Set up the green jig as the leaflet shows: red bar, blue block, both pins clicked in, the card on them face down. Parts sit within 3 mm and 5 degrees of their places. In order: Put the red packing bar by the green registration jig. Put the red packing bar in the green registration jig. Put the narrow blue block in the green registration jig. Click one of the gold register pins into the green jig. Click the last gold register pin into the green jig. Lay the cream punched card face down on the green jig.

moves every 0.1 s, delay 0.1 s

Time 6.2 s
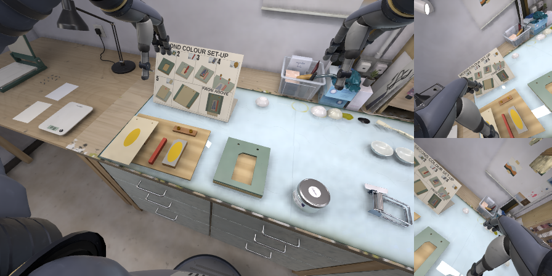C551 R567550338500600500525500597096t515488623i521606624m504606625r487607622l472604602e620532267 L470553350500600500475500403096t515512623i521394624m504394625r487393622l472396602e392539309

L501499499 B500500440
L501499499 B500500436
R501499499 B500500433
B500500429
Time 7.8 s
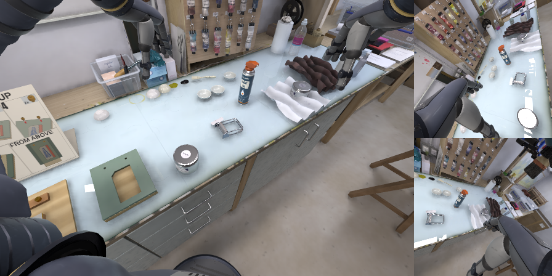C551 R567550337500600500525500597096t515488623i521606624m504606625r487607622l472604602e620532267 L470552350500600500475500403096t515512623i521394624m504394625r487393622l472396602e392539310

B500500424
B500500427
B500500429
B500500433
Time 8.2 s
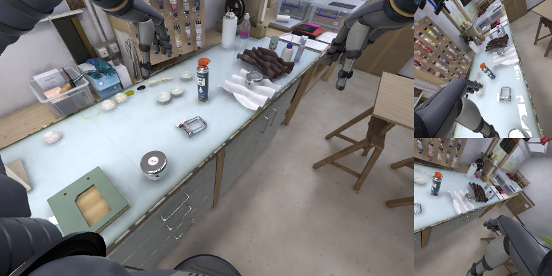C551 R567550337500600500525500597096t515488623i521606624m504606625r487607622l472604602e619532270 L470552350500600500475500403096t515512623i521394624m504394625r487393622l472396602e390539307

B500500437
L499500499 B500500441
R499500500 B500500446
B500500451
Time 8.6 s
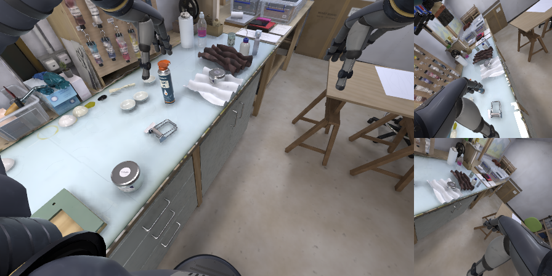C551 R567550338500600500525500597096t515488623i521606624m504606625r487607622l472604602e620532267 L470552350500600500475500403096t515512623i521394624m504394625r487393622l472396602e392539310

B500500456
B500500461
B500500467
R499499500 B500500473
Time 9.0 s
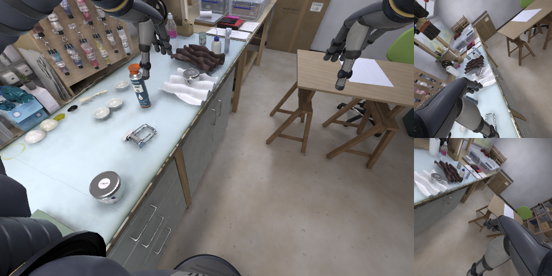C551 R567550338500600500525500597096t515488623i521606624m504606625r487607622l472604602e620533267 L470552350500600500475500403096t515512623i521394624m504394625r487393622l472396602e392539310

B500500479
L498500500 B500500485
R498500500 B500500491
L498500499 B499500496
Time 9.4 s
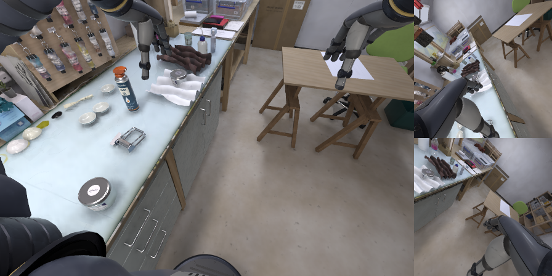C551 R567550338500600500525500597096t515488623i521606624m504606625r487607622l472604602e620532268 L470552350500600500475500403096t515512623i521394624m504394625r487393622l472396602e392539309

B493500499
B483500501
B472500501
R499497494 L499497494 B462500501
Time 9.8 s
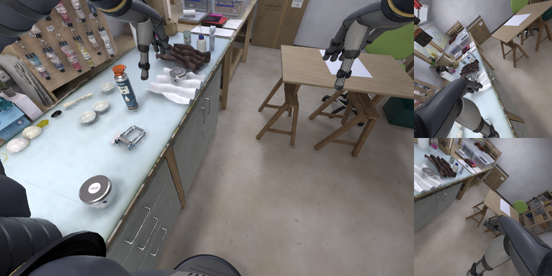C551 R567551337500600499525501597096t515488623i521606624m504606625r487607622l472604602e620532267 L469553349500600499475499403096t515512623i521394624m504394625r487393622l472396602e392539309

B453500500
B446500500
B441500500
B437500500
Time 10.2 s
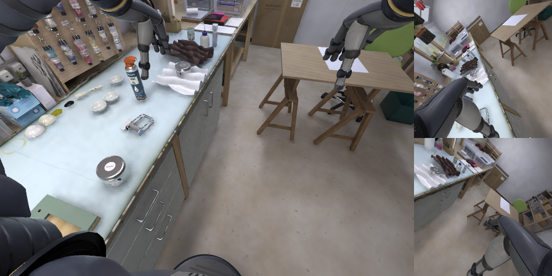C551 R567550338500600500525500597096t515488623i521606624m504606625r487607622l472604602e620532267 L470552350500600500475500403096t515512623i521394624m504394625r487393622l472396602e392539309

B435500500
B436500500
B439500500
B443500500
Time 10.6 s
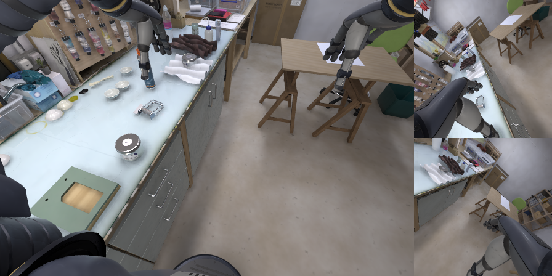C551 R567550338500600500525500597096t515488623i521606624m504606625r487607622l472604602e620532268 L470552350500600500475500403096t515512623i521394624m504394625r487393622l472396602e392539310

B450500500
B458500500
B467500500
B477500500
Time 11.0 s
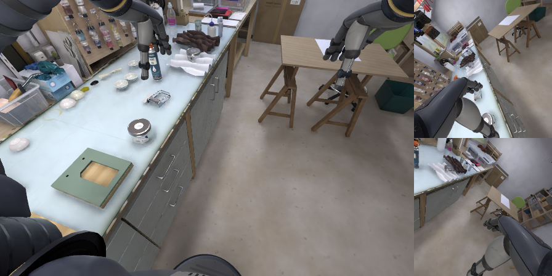C551 R567550338500600500525500597096t515488623i521606624m504606625r487607622l472604602e621532270 L470552350500600500475500403096t515512623i521394624m504394625r487393622l472396602e393539312

B489500500
B497500503
B501500510
B501500520
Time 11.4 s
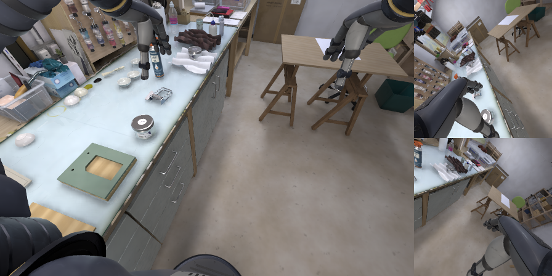C551 R567550338500600500525500597096t515488623i521606624m504606625r487607622l472604602e620532268 L470552350500600500475500403096t515512623i521394624m504394625r487393622l472396602e392539310

R498500500 B500500530
L497499497 B500500539
L496499497 B500500547
R498499500 B500500554
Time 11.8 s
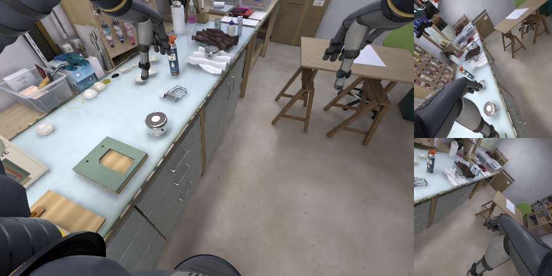C551 R567550338500600500525500597096t515488623i521606624m504606625r487607622l472604602e621532266 L469552350500600500475500403096t515512623i521394624m504394625r487393622l472396602e394539312

B500500561
B500500567
R499500500 B500500571
L498499498 B500500575
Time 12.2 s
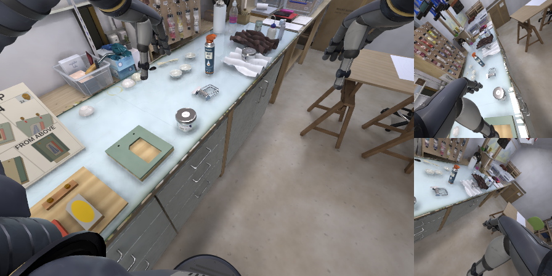C551 R566550338500600500525500597096t515488623i521606624m504606625r487607622l472604602e619532268 L469552349500600500475500403096t515512623i521394624m504394625r487393622l472396602e391539309

B500500578
B500500579
B500500578
R501500500 B500500577
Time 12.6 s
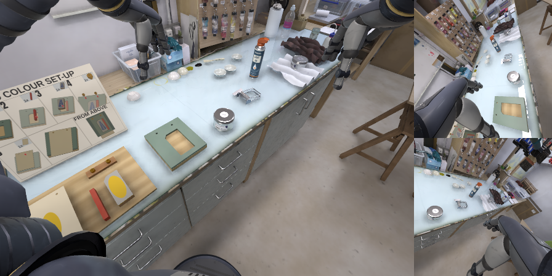C551 R566550338500600500525500597096t515488623i521606624m504606625r487607622l472604602e621532264 L469552349500600500475500403096t515512623i521394624m504394625r487393622l472396602e395539312

B500500576
B500500572
B500500567
B500500561
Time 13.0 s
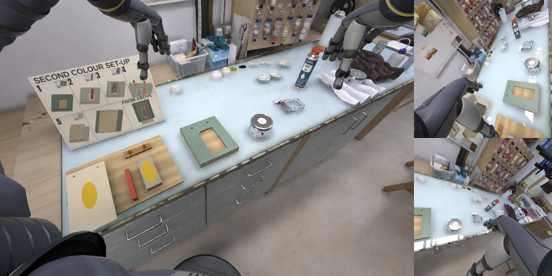C551 R567550338500600500525500597096t515488623i521606624m504606625r487607622l472604602e620532268 L469552349500600500475500403096t515512623i521394624m504394625r487393622l472396602e392539309

B500500555
B500500547
R502500499 L502500500 B500500538
B500500529
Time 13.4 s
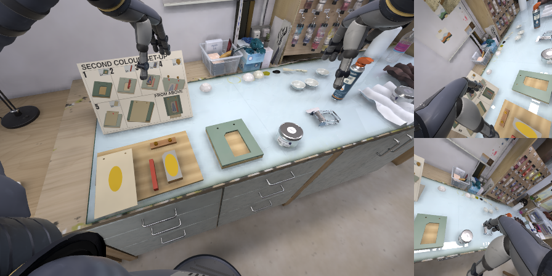C551 R567550338500600500525500597096t515488623i521606624m504606625r487607622l472604602e620532268 L469552349500600500475500403096t515512623i521394624m504394625r487393622l472396602e392539309

B500500520
B500500511
R502500499 L502500500
hold
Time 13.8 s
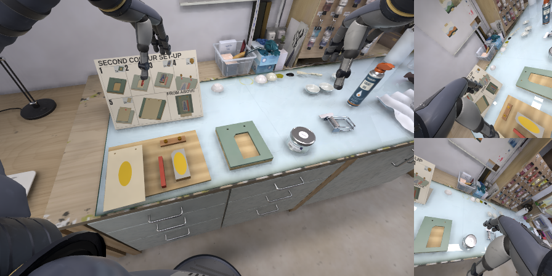C551 R567550338500600500525500597096t515488623i521606624m504606625r487607622l472604602e620532268 L470552350500600500475500403096t515512623i521394624m504394625r487393622l472396602e392539309

hold
hold
hold
hold
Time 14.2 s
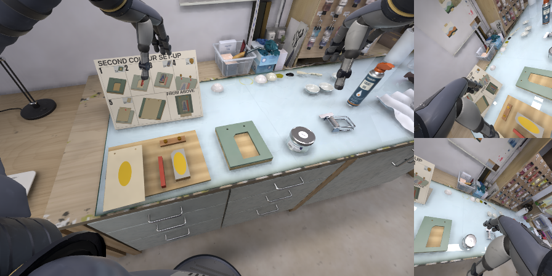C551 R567550338500600500525500597096t515488623i521606624m504606625r487607622l472604602e620532268 L470552350500600500475500403096t515512623i521394624m504394625r487393622l472396602e392539309

hold
Li501500500r500508501l500501501
Li502500500m501500500r500538496l502520507
Li502500500m502500500r502563471l505552498
Lr502552451l507562471
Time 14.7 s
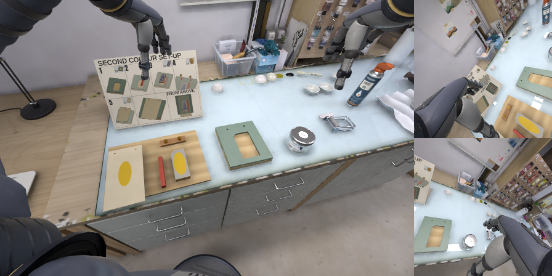C551 R567550338500600500525500597096t515488623i521606624m504606625r487607622l472604602e620532268 L470552350500600500475500403096t515512623i522395624m505394625r487421621l473409608e392539309

Lr502525452l505540452
Lr501504474l502512464
Ll500499483
hold
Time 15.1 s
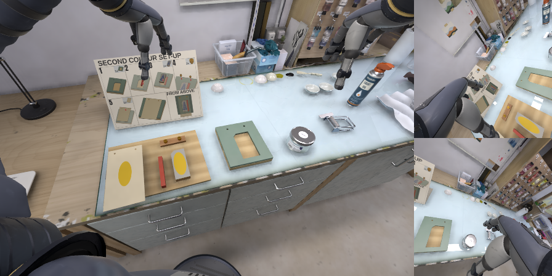C551 R567550338500600500525500597096t515488623i521606624m504606625r487607622l472604602e620532268 L470552350500600500475500403096t515512623i523394624m506394625r490460569l479462565e392539309

L500504499500502500500t500492501i500511501m500508500r500500499
L498510497500504500500t500488501i500515501m500512500r500500499
L496519495500508500500t500488501i501513500m500512500
L494530492500513500500t500488500i501511500m500512500
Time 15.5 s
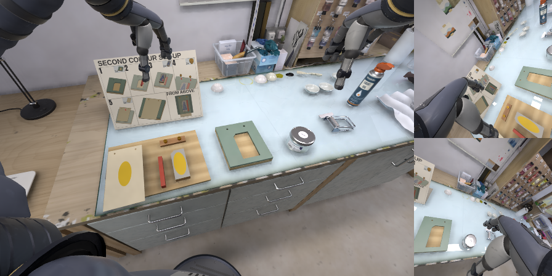C551 R567550338500600500525500597096t515488623i521606624m504606625r487607622l472604602e620532268 L469556349500600500470500405082t515503624i523408625m506403625r490460567l478461560e389542307

L492539490500516500500t500487500i500512500m500512500
L491543489500518500500t500488500i500512500m500512500l500500499
L491544488500518499500t500488500i500512500m500512500
L492545488500518499500t500489500i500511500m500512500
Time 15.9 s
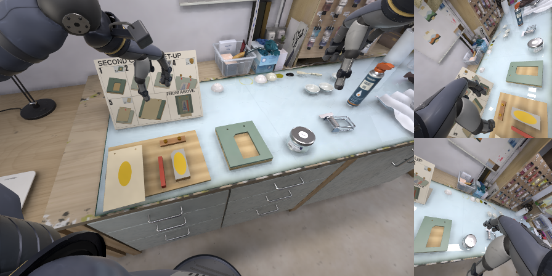C551 R567550338500600500525500597096t515488623i521606624m504606625r487607622l472604602e620532268 L466573345499600500447500415053t515488624i524422625m506418625r490460566l478461560e379550297

L492547488500518500500t500490500i500505500m500511500
L492548489500518500500t500498500i500503500m500505500
L492549489500518500500t500497500m500503500
L492550489500518500500i500502500
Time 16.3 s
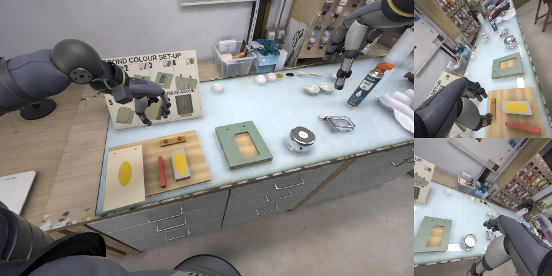C551 R567550338500600500525500597096t515488623i521606624m504606625r487607622l472604602e620532268 L462594339500600500426500433034t515479624i524430625m506430625r490460566l478461559e373555286

L492551489500518499500t501490498i499505499m500505498r500499498l501499499
L492551489500518499500t500497500i500502500m500502500r500500499l501500500
L492550490500517500500t500501500i500499500m500499500
L493548490500516500500t499503501r500500501
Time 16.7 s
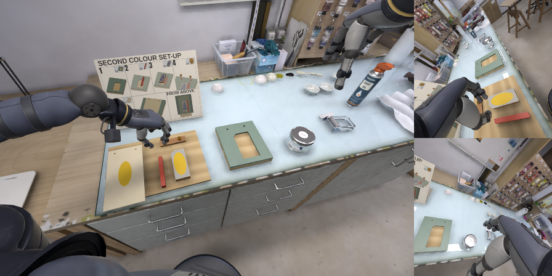C551 R567550338500600500525500597096t515488623i521606624m504606625r487607622l472604602e620532268 L459617334500600500410500456025t516473624i523433625m506433625r490460565l479461559e371557282

L494542492500513500500
L496532495500509500500
L498520497500506500500
L499510498
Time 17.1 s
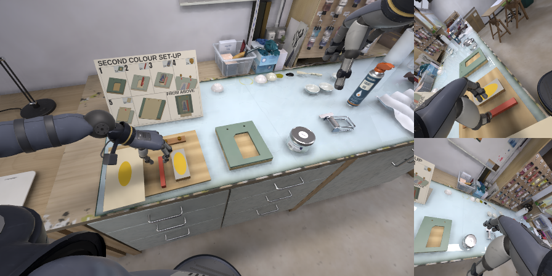C551 R567550338500600500525500597096t515488623i521606624m504606625r487607622l472604602e620532268 L457634331500600499404500473029t515475625i524431625m506431625r490460566l479461559e372560283

L500503499e501497503
hold
hold
L500501500
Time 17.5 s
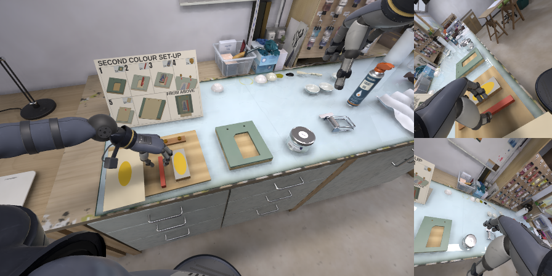C551 R567550338500600500525500597096t515488623i521606624m504606625r487607622l472604602e620532268 L456635331500600500403500474029t515475625i524431625m506431625r490460566l479461559e372559284

hold
hold
hold
L500503500
L500507500
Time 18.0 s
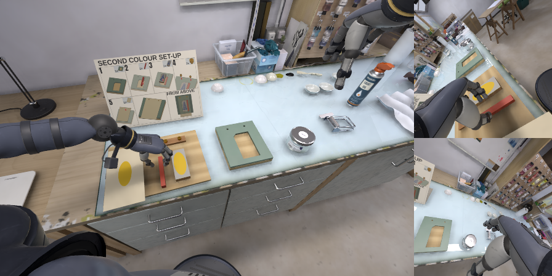C551 R567550338500600500525500597096t515488623i521606624m504606625r487607622l472604602e620532268 L456636331500600500404500474029t515475625i524431625m506431625r490460566l479461559e372560284

L500512500
L500516500501500500500
L500517500
L500515500
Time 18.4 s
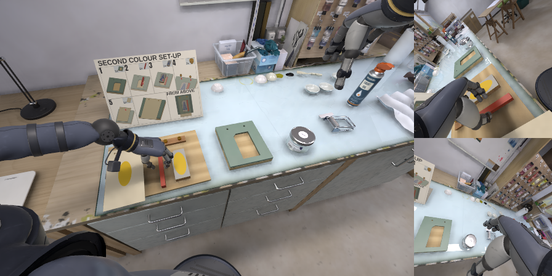C551 R567550338500600500525500597096t515488623i521606624m504606625r487607622l472604602e620532268 L456641331500600500404500474029t515475625i524431625m506431625r490460566l479461559e373561286

L500513500
L500510499
L500506500
L500504501
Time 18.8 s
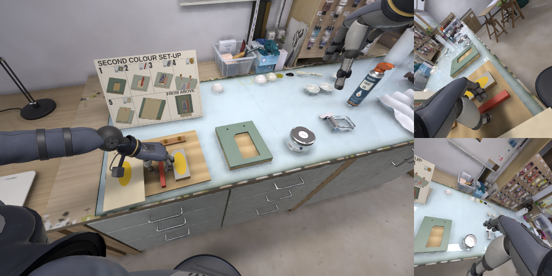C551 R567550338500600500525500597096t515488623i521606624m504606625r487607622l472604602e620532268 L456647331500600500404500474029t515475625i524431625m506431625r490460566l479461559e374563287

L500502500
hold
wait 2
Lt500494500i500505500m500504500
hold
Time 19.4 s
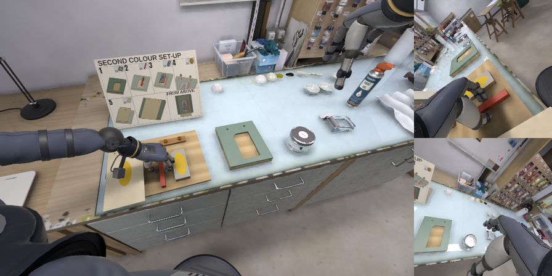C551 R567550338500600500525500597096t515488623i521606624m504606625r487607622l472604602e620532268 L456648331500600500404500474029t515475625i524431625m506431625r490460566l479461559e374564287

Lt500494500i500505500m500504500
Lt500495500i500505500m500504500
Lt500495500i500505500m500504500
Lt500495500i500505500m500504500
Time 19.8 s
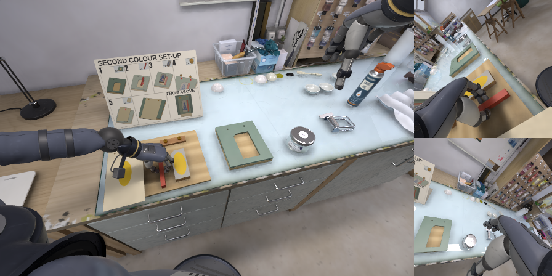C551 R567550338500600500525500597096t515488623i521606624m504606625r487607622l472604602e620532268 L456648331500600500404500474015t515468625i524438625m506436625r490460566l479461559e374564287

Lt500500499i500501500m500504500
Lt500500499i500500499m500505500
Lt501492498i499504499m500501499
Lt502482495i499508498m500504498r500500497l500499498
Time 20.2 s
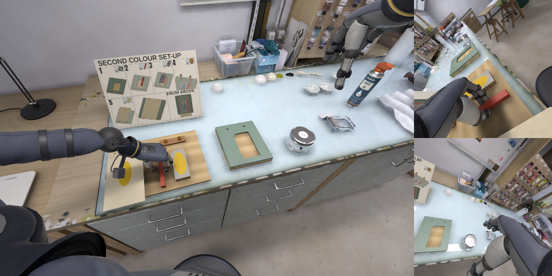C551 R567550338500600500525500597096t515488623i521606624m504606625r487607622l472604602e620532268 L456648331500600500404500474013t515468624i524439625m506440626r490460566l479461559e374564287

Lt502475492i498512497m500507496l500500497
Lt502476491i498513495m500510495r500500497l501500497
L500498500r500500497l501500498
L500493500r500500497l501499498
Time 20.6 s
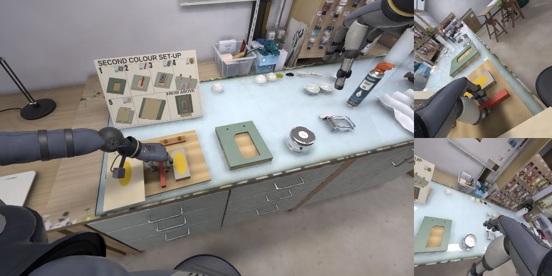C551 R567550338500600500525500597096t515488623i521606624m504606625r487607622l472604602e620532268 L456648331500600500404500474010t515465624i524440626m507439625r490460563l479461556e374563287

L500486500r500500497l500500498
L500480500r500500497l500500498
L501476500
L500475500499499500500t504477491r500499497l500499498
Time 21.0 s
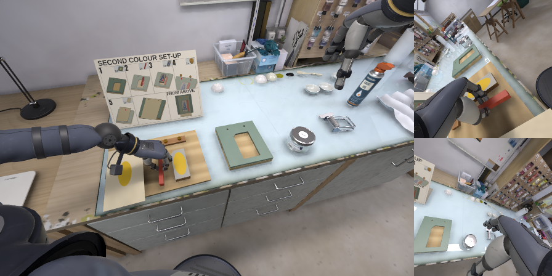C551 R567550338500600500525500597096t515488623i521606624m504606625r487607622l472604602e620532268 L456641331500600501404500474010t514465624i524440625m507439625r490460559l479460554e373561285

L500478500
L500482500
L500487500r499499499l500499499
L500492500
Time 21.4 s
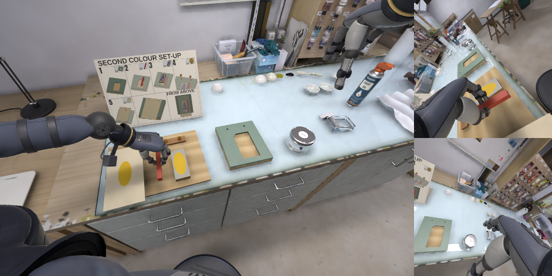C551 R567550338500600500525500597096t515488623i521606624m504606625r487607622l472604602e620532268 L456632331500600500404500473010t515465624i524440625m507439625r490459557l479459552e372559283

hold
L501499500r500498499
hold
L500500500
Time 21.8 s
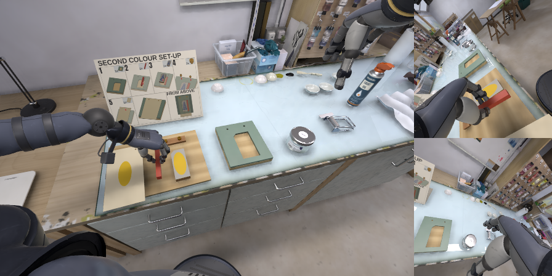C551 R567550338500600500525500597096t515488623i521606624m504606625r487607622l472604602e620532268 L456630331500600500404500473010t515465624i524440625m507439625r490458556l478459551e371558283

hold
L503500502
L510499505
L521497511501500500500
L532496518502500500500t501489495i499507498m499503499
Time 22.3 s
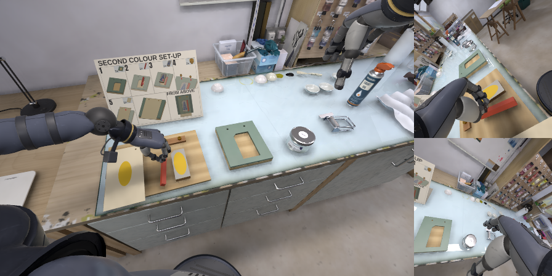C551 R567550338500600500525500597096t515488623i521606624m504606625r487607622l472604602e620532268 L459630333500600500404500473000t516453621i523446623m506446622r490457556l478459551e373559285

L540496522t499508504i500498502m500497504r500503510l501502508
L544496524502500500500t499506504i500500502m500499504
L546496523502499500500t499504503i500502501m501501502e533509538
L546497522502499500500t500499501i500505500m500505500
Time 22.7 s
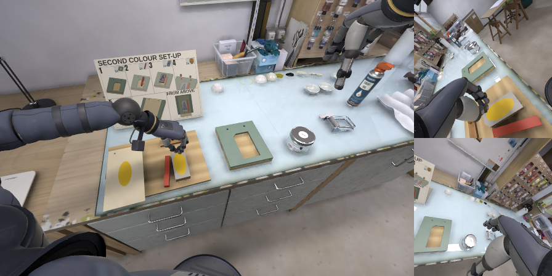C551 R567550338500600500525500597096t515488623i521606624m504606625r487607622l472604602e620532268 L475629342500600502404501473000t515458624i523445625m506444625r490460564l479461557e382565299

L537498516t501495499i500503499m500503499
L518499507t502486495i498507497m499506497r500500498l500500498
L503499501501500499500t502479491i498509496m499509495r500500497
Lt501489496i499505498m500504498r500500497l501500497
